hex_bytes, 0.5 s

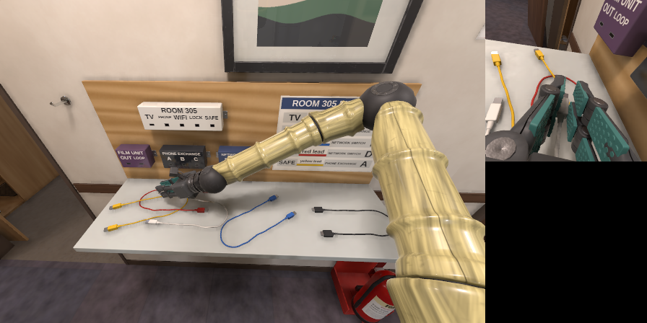R -283 492 503, -84 46 28, 32 0 95, 14. Head -7 36. Camera 573, 0 59 81, 100 0 0

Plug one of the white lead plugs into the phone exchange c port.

80580B6B44866ACA0FFFF800800
